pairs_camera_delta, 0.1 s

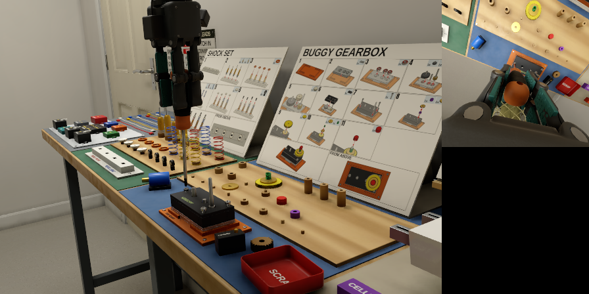R -68 -86 745, 6 97 25, 60 16 -78, 30. Camera 291, -6 -97 -24

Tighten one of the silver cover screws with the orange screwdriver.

position x=-1 y=-1 z=+1 rotation rx=-1.7 ry=-25.2 rz=-6.4 grip=-9
